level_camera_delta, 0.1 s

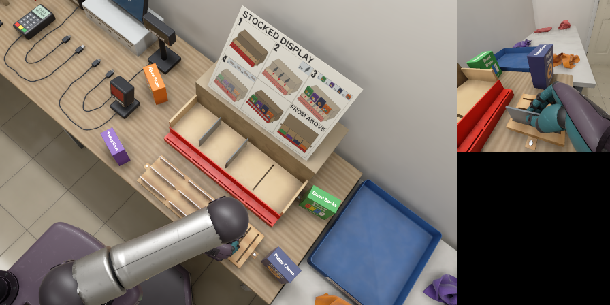R 96 1255 177, 45 70 55, 78 -1 -63, 1, tips 15 39 125, 21 54 126, 4 55 125, -13 53 122, -28 52 110. Base. Camera 1322, 6 94 35, 100 -7 0

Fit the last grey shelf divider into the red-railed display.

R500494501500500500499t501514495i500494497m500498498r501498499l500498499 B500500500
